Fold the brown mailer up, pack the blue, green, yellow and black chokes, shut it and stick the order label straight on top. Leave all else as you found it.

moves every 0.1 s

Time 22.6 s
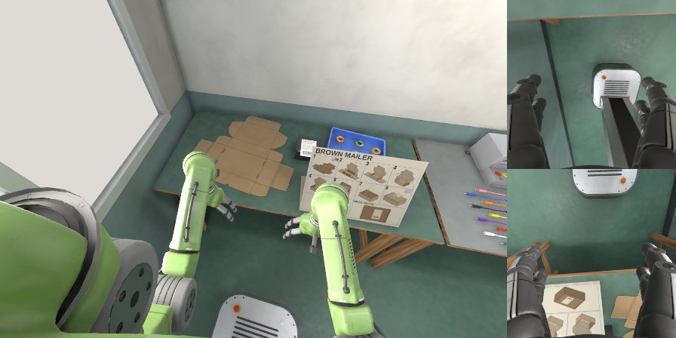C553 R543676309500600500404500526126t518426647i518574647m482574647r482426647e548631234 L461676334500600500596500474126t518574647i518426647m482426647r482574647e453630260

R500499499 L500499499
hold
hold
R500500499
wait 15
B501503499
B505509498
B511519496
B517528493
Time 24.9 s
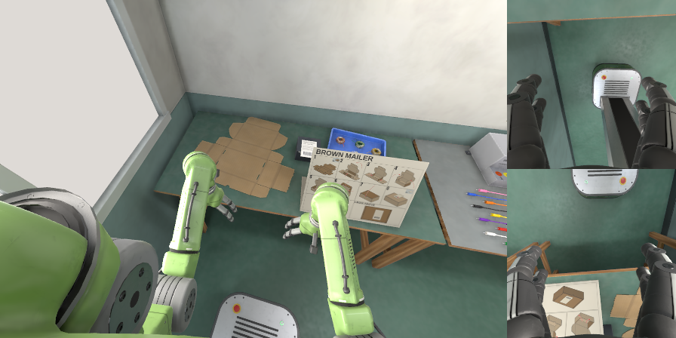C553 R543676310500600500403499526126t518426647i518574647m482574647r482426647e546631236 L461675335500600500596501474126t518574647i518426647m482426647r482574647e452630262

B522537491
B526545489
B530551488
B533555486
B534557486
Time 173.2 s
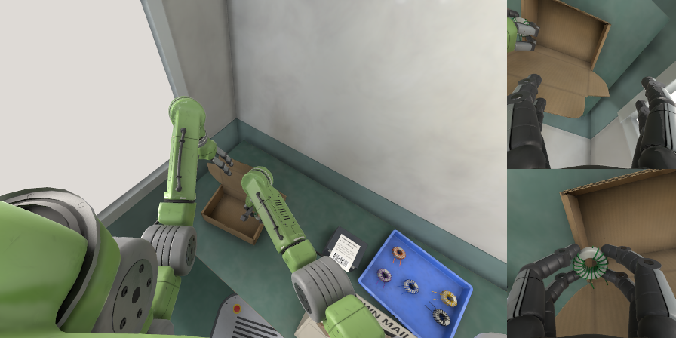C554 R503697338505600504420501560026t520478646i518520646m482521644r482477645e533624265 L459646361503599513401501514126t519574647i518426647m482426647r482574647e455612280

R502542501
R504543499501500500500
R505553496
R500502506500500500500
hold
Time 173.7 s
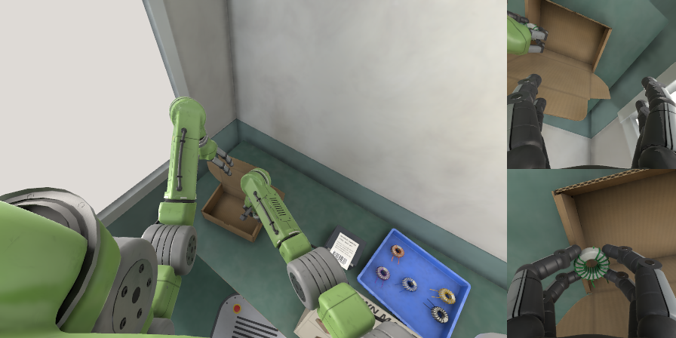C553 R502701343505600504420501560026t520480642i518522646m482523645r482479644e530624273 L459645362503599514401501514126t519574647i518426647m482426647r482574647e454613284

hold
R501502497502500501500
hold
R502502495
R502501497 L501499498
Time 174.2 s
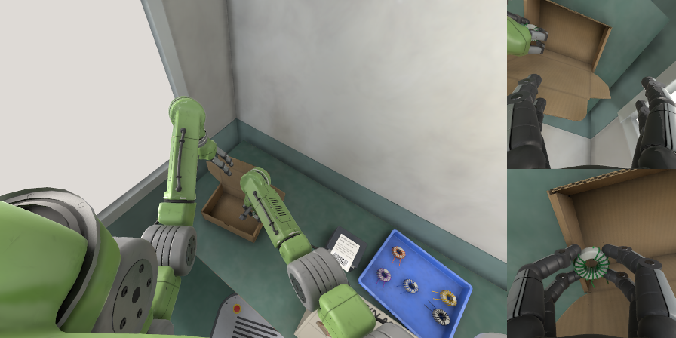C553 R502701342505600504420501560026t520480644i518521646m482522645r482478644e531624270 L459646361503599513401501514126t519574647i518426647m482426647r482574647e454612281

hold
hold
R501495499
R500489499
R492490504501497501500
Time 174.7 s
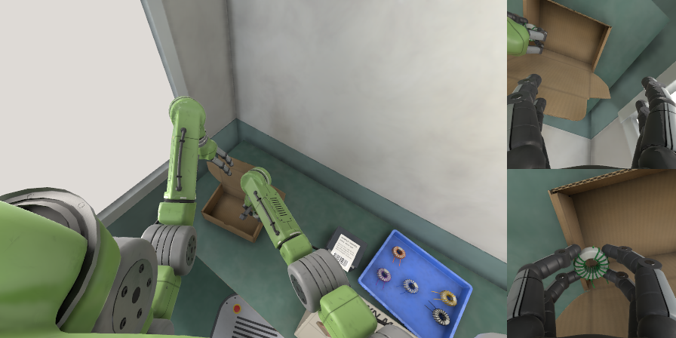C554 R502699341504600504420501560026t520479644i518521646m482522645r482478645e531624269 L459646361503599513401501514126t519574647i518426647m482426647r482574647e454612281

R484495509501495502500
R479500512501494503500t498532484m500456474r500545474
R479503513501495503500
R486514510501496502500
R493524507
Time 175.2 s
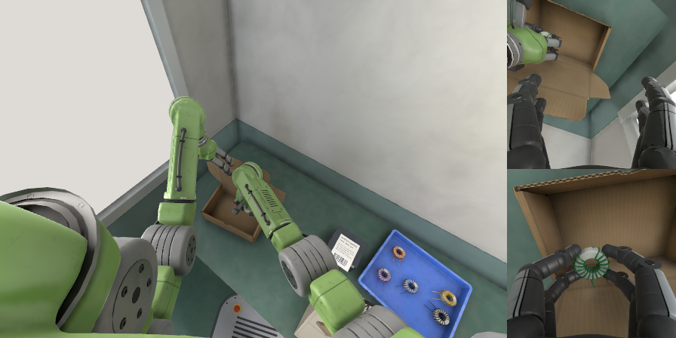C553 R493701348500600506415497552026t520479644i518521646m482522645r482478645e526621276 L459646361503599513401501514126t519574647i518426647m482426647r482574647e455612281

R500530504501499501500
R502530503
R503528501
R502523500t499525489i500464482m500465483r500536483
R502515499t499509497i500486496m500487496r500513496
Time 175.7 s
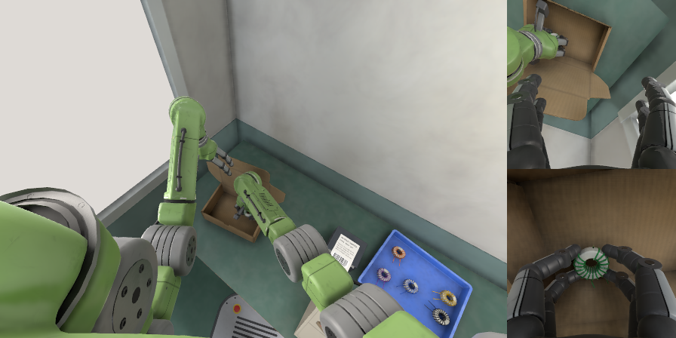C553 R493716350499600506414496551026t520479645i518521646m482522645r482478645e523621282 L459646361503599513401501514126t519574647i518426647m482426647r482574647e454612281

R501506499t500499500i500500501m500500501r500500501
Rt500499500i500501500m500501500r500499500
R501499499t500499500i500501500m500501500r500499500
R501499499t500499499i500501499m500502499r500499499
Rt500498499i500502499m500503499r500498499
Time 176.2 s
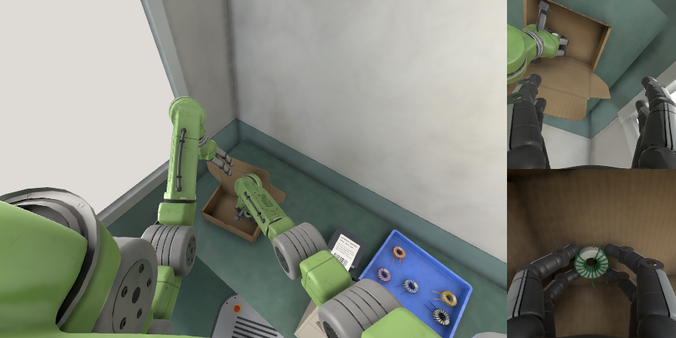C553 R493718350499600507414496552032t520476645i518525647m482525646r482475646e523621283 L459646361503599513401501514126t519574647i518426647m482426647r482574647e454612281

Rt499498499i500502499r500498499
hold
Rt500500501i500502500m500501500r500499500
R501500498t499498502i500503501m500501501r500498501
R501504498t499497502m500502501r500498501
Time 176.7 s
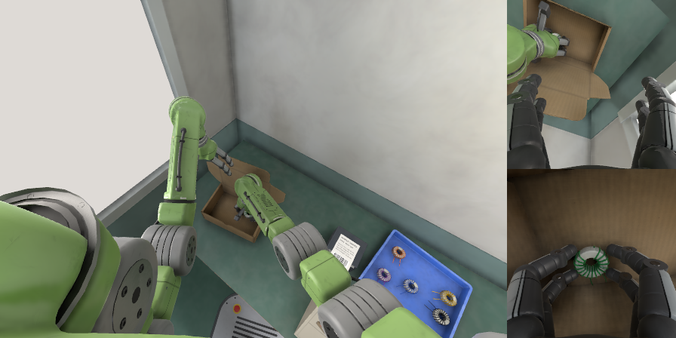C553 R493718350499600507414496552038t519474645i518528646m482528646r482473645e523621283 L459646361503599513401501514126t519574647i518426647m482426647r482574647e455612281

R504506496t499497501r500498501
R511506490500502500500t499497501i500501500
R518506484500504500500
R522505480500504500500t499494502
R523505478500504500500t500493502
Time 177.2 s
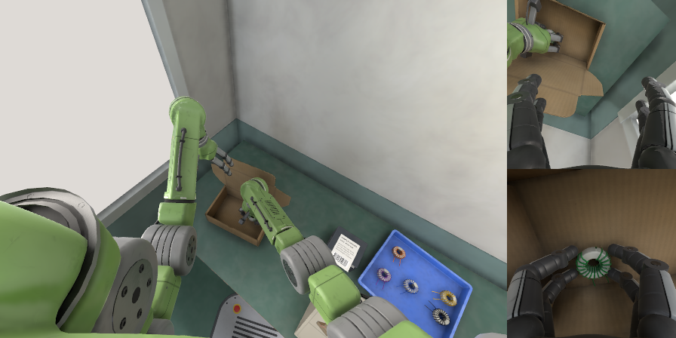C553 R498718346499600507417496555038t518476645i518529647m482529646r482471646e528625277 L459646361503599513401501514126t519574647i518426647m482426647r482574647e455612281

R522505478500504500500t500492503r500499500
R521505479500504500500t500491503
R521505480500504499500t500490503
R522506480500504499500
R522506479500504500500t500490502
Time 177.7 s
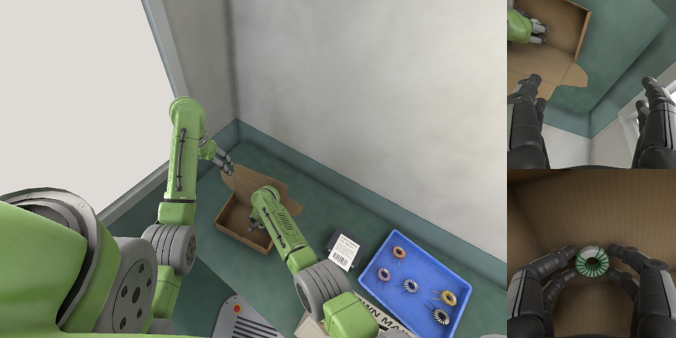C553 R509718337500600506421496561040t518473646i518529647m482529646r482471646e535631266 L459646361503599513401501514126t519574647i518426647m482426647r482574647e455612281

R522506479501504500500t500490502
R522506479501504500500t500490502
R522506479500503500500
R522506479500504500500t500491502
R518506483t500491502
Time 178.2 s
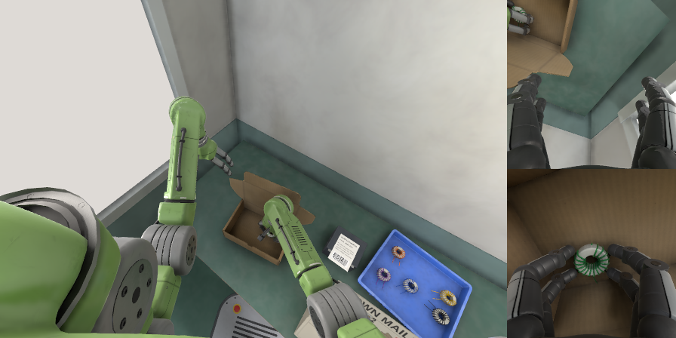C553 R519718328500600507426496567043t519471646i518529647m482529646r482471646e541633255 L459646361503599513401501514126t519574647i518426647m482426647r482574647e454612281

R508506491500502499500
R501504497
R500499499
R501490498
R501475498t500497501
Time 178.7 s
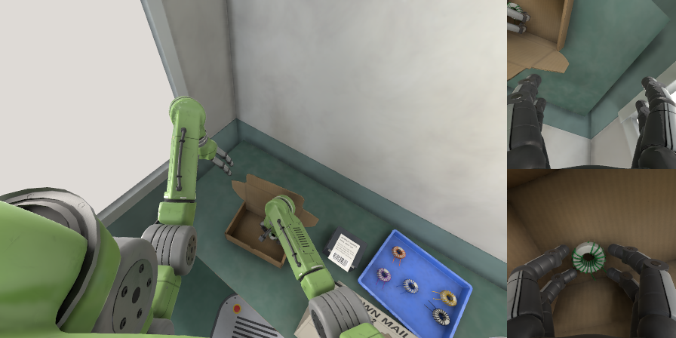C554 R519715327501600506426497568051t518463648i518529647m482529646r482471646e542633252 L459646361503599513401501514126t519574647i518426647m482426647r482574647e454612281

R501469498t500505499
R501481498t500507498
hold
R500500499t500503499
hold
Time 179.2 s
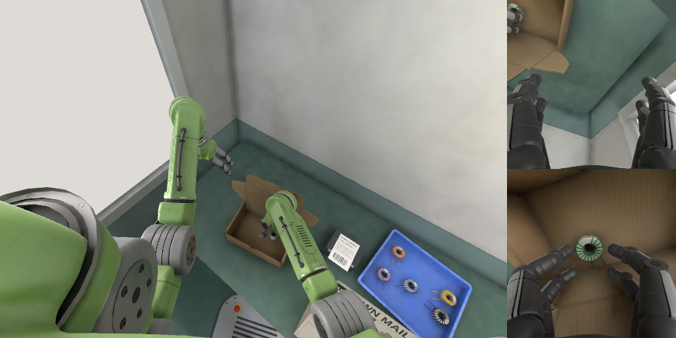C553 R519708327501600507426496568044t518469646i518529647m482529646r482471646e542632251 L459646361503599513401501514126t519574647i518426647m482426647r482574647e454612281

R500492499t500499500
R499473497t500504499i500493498m500494499r500506499
R500456494t500505499i500492498m500493499r500507499
R505450490500502500500t500502500i500497500m500497500r500503500
R513451486500504500500t500496501i500506501m500505501r500495501
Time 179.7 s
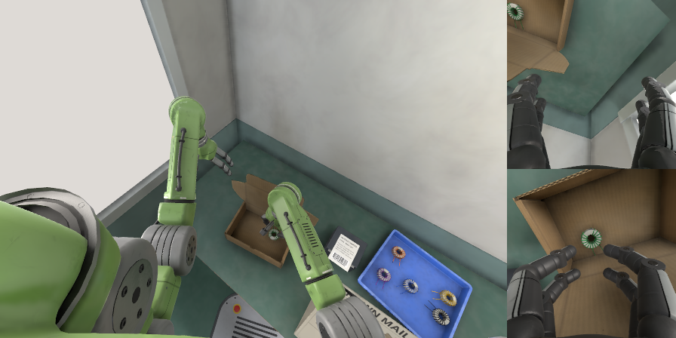C553 R520690325501600507428496569035t518473646i518524646m482525646r482475646e543628247 L459646361503599513401501514126t519574647i518426647m482426647r482574647e454612281

R524455482499506500500t500494501i500510501m500509501r500491501
R532459480499509500500i500508501e509490480
R537462480499511500500
R539463482499512500500
R541464485499513500500
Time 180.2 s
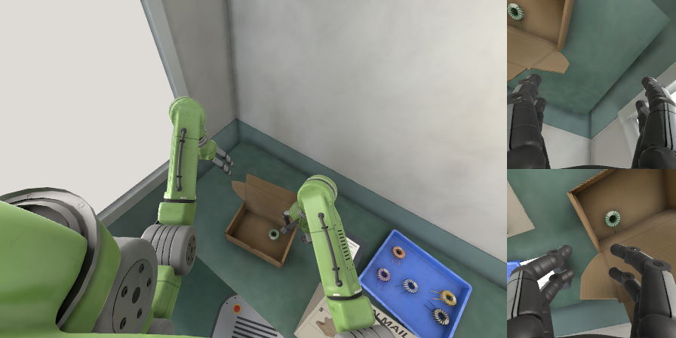C553 R538670315501600507441495581049t518467647i518533647m482533647r482467646e547621237 L459646361503599513401501514126t519574647i518426647m482426647r482574647e454613281

R544468490499515500500e503489495
R549477497499518500500e503495504
R553488501499519500500e504497509
R556500500499519500500e505499510
R557508498499519500500e506503509
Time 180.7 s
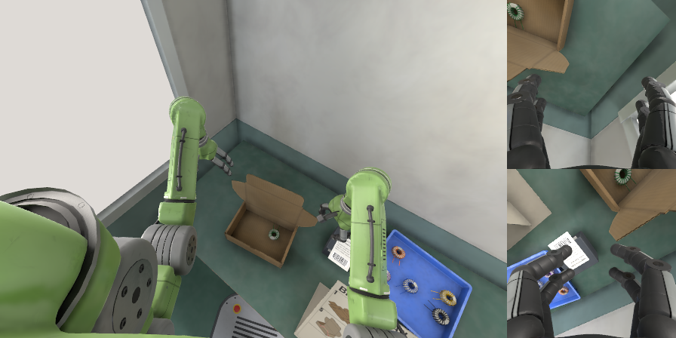C553 R565662314501600505470496595049t518467647i518533647m482533647r482467646e550618237 L459646361503599513401501514126t519574647i518426647m482426647r482574647e454612281

R556512496499518500500e507506510 Le500500500
R555513495499518500500e509503510
R555514494500518500500
R555514493500518499500
R555515491499518499500
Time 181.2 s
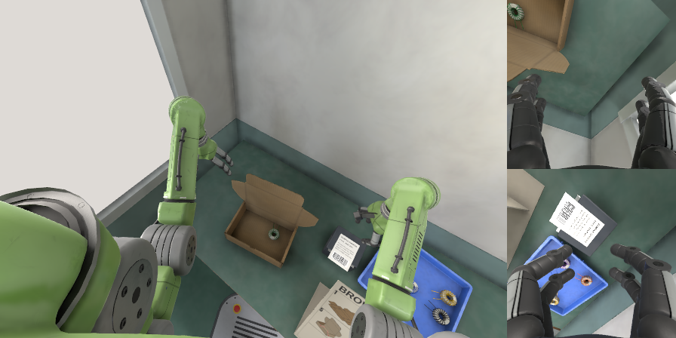C553 R593669312501600503502497600049t518467647i518533647m482533647r482467646e555620243 L459645361503599513401501514126t519574647i518426647m482426647r482574647e454612281

R554514488499517499500
R552514482500516500500
R550514477500516500500
R549514473500515499500
R548514471500514499500
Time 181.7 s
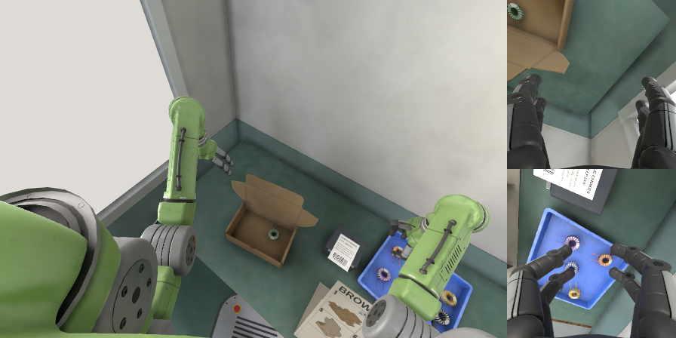C553 R620677301501600502530498595049t518467647i518533647m482533647r482467646e563621246 L459645361503599513401501514126t519574647i518426647m482426647r482574647e454612281

R547515470500514499500
R547514470500514499500
R547514470499514499500
R547514470499514500500
R546514469499514500500
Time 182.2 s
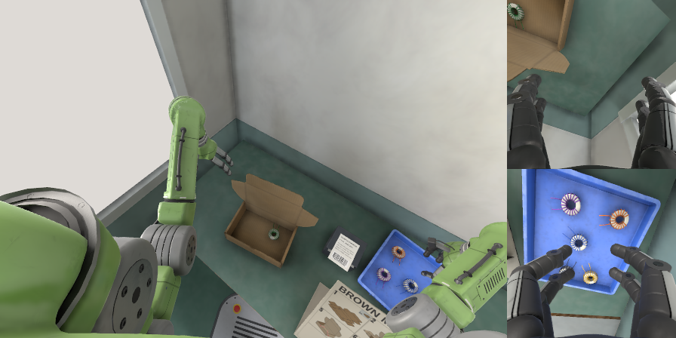C553 R645685286500600501553499585049t518467647i518533647m482533647r482467646e576622247 L459645361503599513401501514126t519574647i518426647m482426647r482574647e454612281

R546514469500514499500
R547514469500514499500
R545515471499513499500
R541520474499512499500
R532528479500510499500
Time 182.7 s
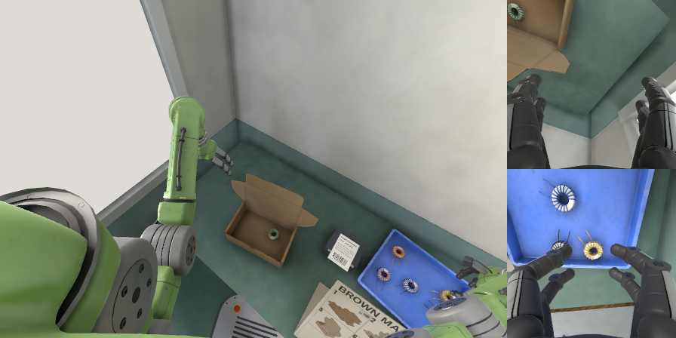C553 R667694272499600500571500570049t518467647i518533647m482533647r482467646e594619247 L459645361503599513401501514126t519574647i518426647m482426647r482574647e454612281

R517537488500506499500
R505536495
R500521498
hold
hold
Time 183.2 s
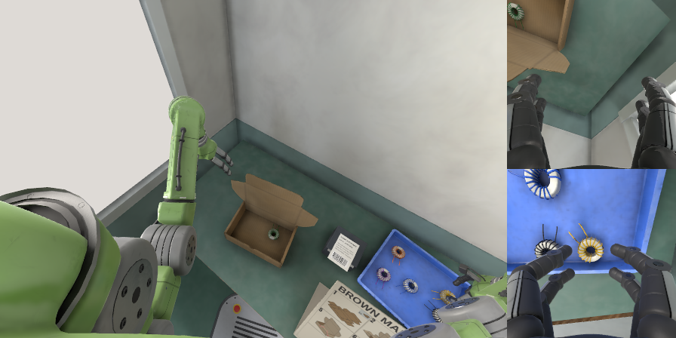C553 R670706270500600500574500568049t518467647i518533647m482533647r482467646e600620247 L459645361503599513401501514126t519574647i518426647m482426647r482574647e453612281

hold
hold
hold
R499500499
hold
hold
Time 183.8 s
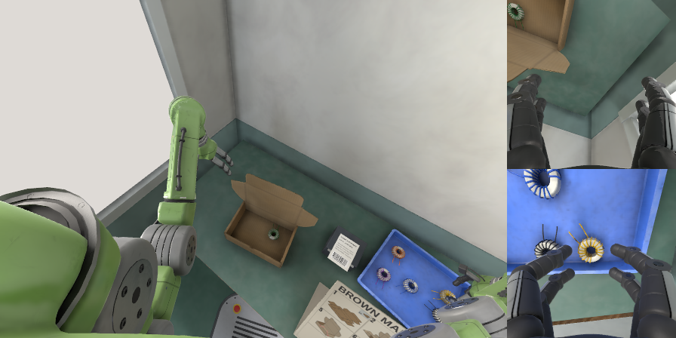C553 R670706270500600500574500568049t518467647i518533647m482533647r482467646e600620247 L459645361503599513401501514126t519574647i518426647m482426647r482574647e453612281

hold
R497510500t500495500i500504500m500504500r500496500
R497520500i500505500m500505500r500495500
R497523500
R499519500t500501500i500501500m500501500r500499500
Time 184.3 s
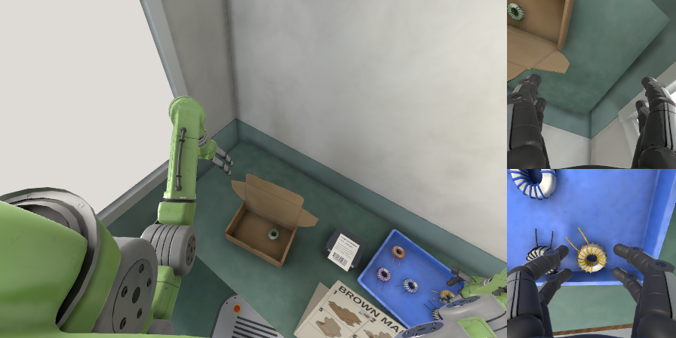C553 R670714270500600500574500568058t518463646i518537647m482537647r482463646e602621248 L459645361503599513401501514126t519574647i518426647m482426647r482574647e454612281

R498515499t500501500i500499500m500499500r500501500
R499509499
R499503499
hold
hold
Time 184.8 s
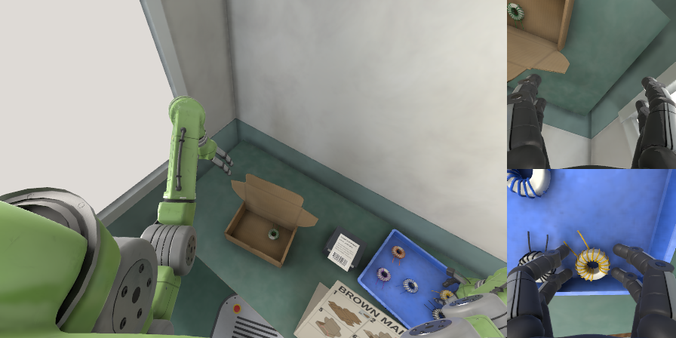C553 R670718270500600500574500568056t518464646i518536647m482536647r482464646e604621249 L459645361503599513401501514126t519574647i518426647m482426647r482574647e454612281

R499499500i500497500m500497500r500503500
Ri500495500m500495500r500505500
Ri500495500m500495500
Ri500495500m500495500r500505500
Ri500495500m500495500r500505500
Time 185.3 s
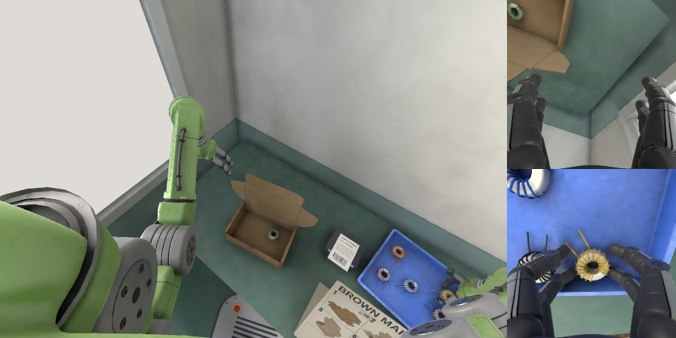C553 R670718270500600500574500568051t518464646i518531647m482531647r482469646e603621249 L459645361503599513401501514126t519574647i518426647m482426647r482574647e453612281

Ri500494500m500495500r500505500
Ri500494500m500495500r500505500
Ri500494500m500495500r500505500
Ri500494500m500500499r500499500
Ri500494500r500499500
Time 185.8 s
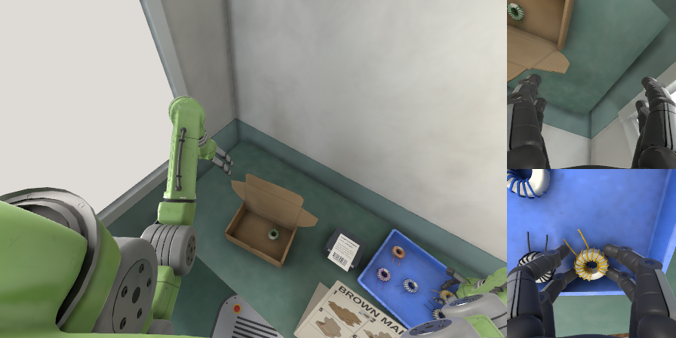C553 R670718270500600500574500568042t518464647i518522647m482528647r482472647e604621249 L459645361503599513401501514126t519574647i518426647m482426647r482574647e454612281

Ri500494500m500500499
Ri500497500
Rt500514497i500481492m500481495r500520494
Rt500528492i500465481m500464485r500538484
R499498499t500537485i500454468m500454473r500550471
R498493499t500532487i500456470m500457475r500549472
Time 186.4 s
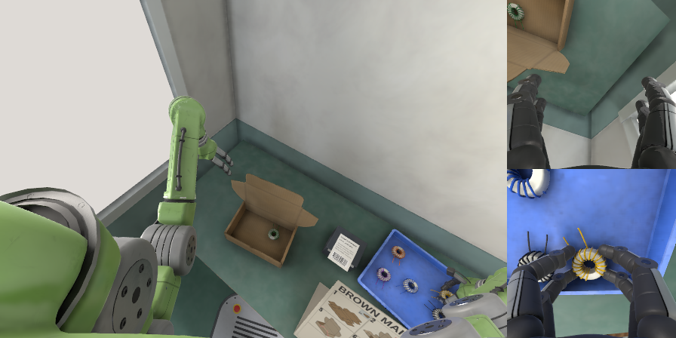C553 R670717270500600500574500568027t518473645i518516645m482520644r482473646e604620249 L459645361503599513401501514126t519574647i518426647m482426647r482574647e454612281

R499484499t500525490i500461475m500464481r500546476
R499471500t500519494i500468482m500472488r500539482
R499464500t501518494i500469483m500474489r500538483
R498474499t501522492i500465479m500469485r500542479
Rt501525490i500461475m500464481r500546475
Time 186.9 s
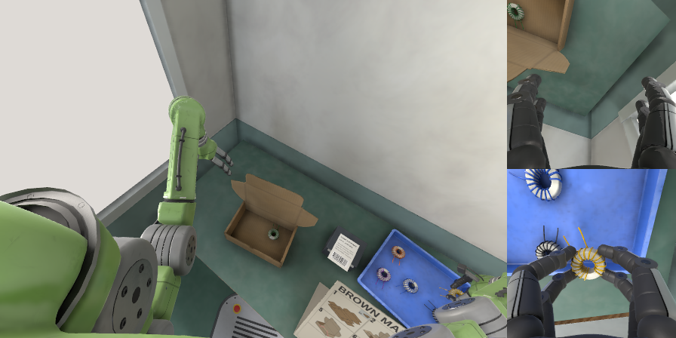C553 R670706270501600500574499568027t518473645i518516645m482520644r482472646e599620247 L459645361503599513401501514126t519574647i518426647m482426647r482574647e453612281

Rt500528488i500458471m500461478r500550471
hold
hold
Rt501528488
R498488500e497502500
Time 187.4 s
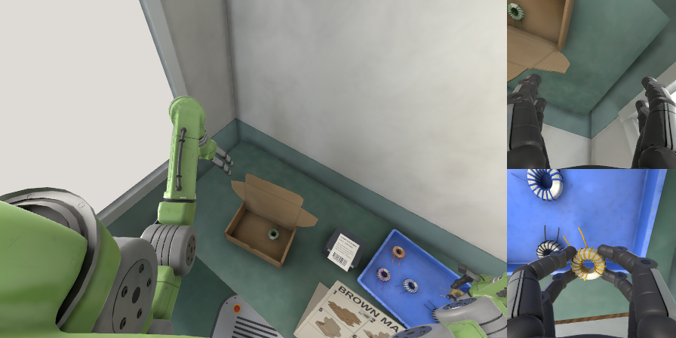C553 R669705270500600500574500568026t518473644i518516645m482520644r482473646e599620247 L459645361503599513401501514126t519574647i518426647m482426647r482574647e453612281

R497470501e492500499
R488461506500497500500
R474465514500492500500
R461475521500489500500
R455481525500487500500
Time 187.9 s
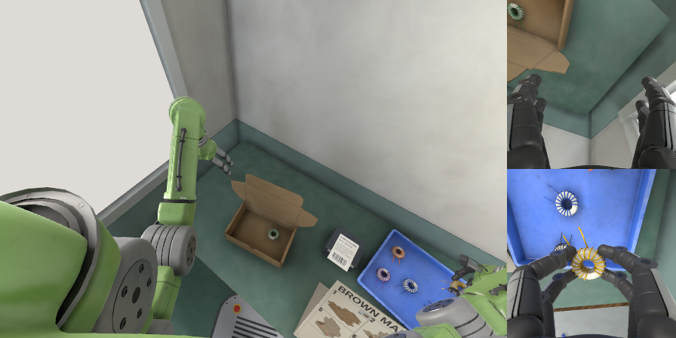C553 R660690275501600500567499574026t518474644i518516645m482520644r482473646e588622247 L459646361502599513401501514126t519574647i518426647m482426647r482574647e453612281

R453484527500486500500
R453485528500486500500
R452485528500486500500
R452486527500486500500
R452486527500486501500
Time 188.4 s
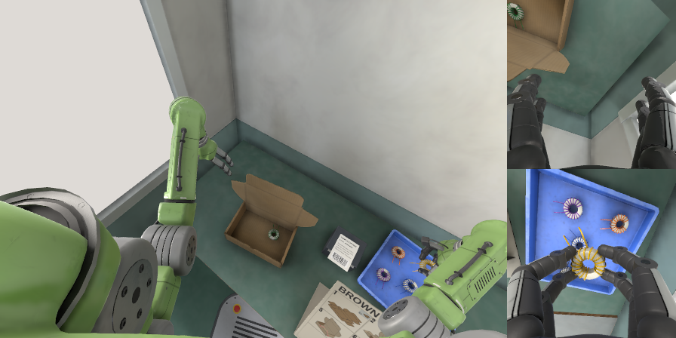C553 R636682290503600500546498589026t518474644i518516645m482520644r482473646e571623246 L459646361503599513401501514126t519574647i518426647m482426647r482574647e454612281

R453486527500485501500
R453485527500485500500
R452485527500486500500
R451485525500486501500e484498499
R450484522501485501500
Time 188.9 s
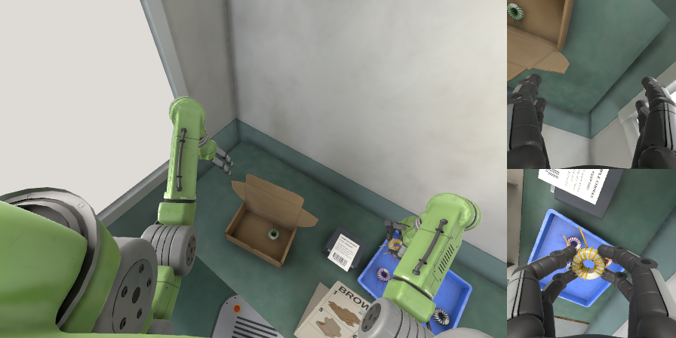C553 R614676303504600501525498597026t518474644i518516645m482520644r482473646e560622245 L459646361503599513401501514126t519574647i518426647m482426647r482574647e454612281

R449483518501483500500
R448482514500483500500
R447483510500483500500
R447482507500482501500
R447482506500482501500e490494492
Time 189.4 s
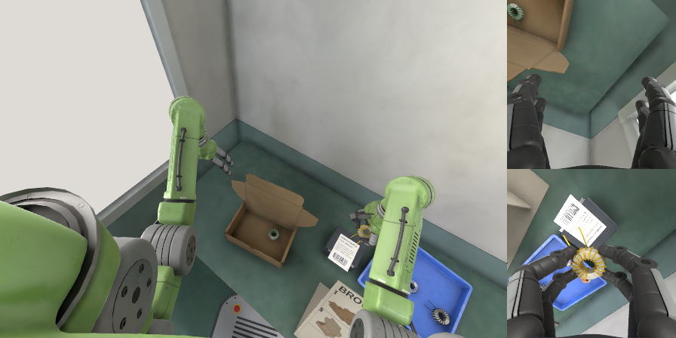C553 R588666311504600502495498600026t518474644i518516645m482520644r482473646e552618240 L459646361503599513401501514126t519574647i518426647m482426647r482574647e454612281

R447482505500482500500e492499495 Le500499501
R446484504500481500500e493499496
R446489503500481500500e494497497
R446495501500480500500i499458472m499462479r499550470e495497497
R446504498499480500500e496502496
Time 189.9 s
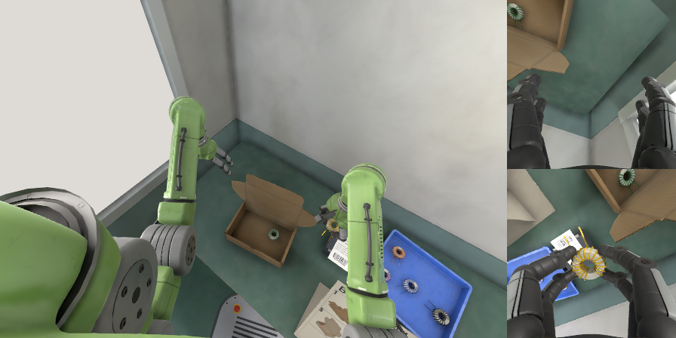C553 R557659314505600504458498591026t518474644i518516645m482520644r482473646e549617237 L459646361503599513401501514126t519574647i518426647m482426647r482574647e454612281

R447511497500481500500
R448517499500482501500
R449521503500483501500
R450524508500485500500
R451526512500486500500
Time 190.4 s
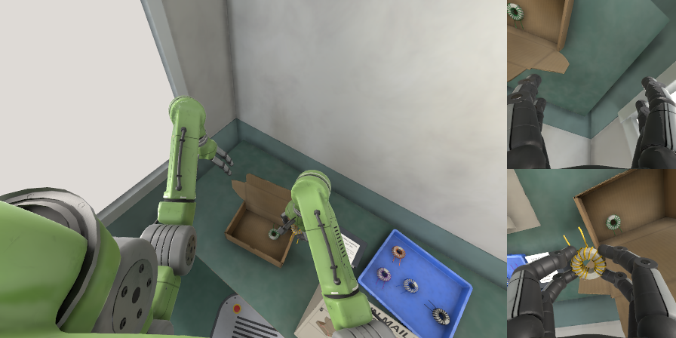C553 R530667315505600505432499574026t518474644i518516645m482520644r482473646e546621239 L459645361503599513401501514126t519574647i518426647m482426647r482574647e454612281

R452526514500487500500
R453526515500487501500
R453526515501487501500
R453526515501488500500
R454526515501488500500
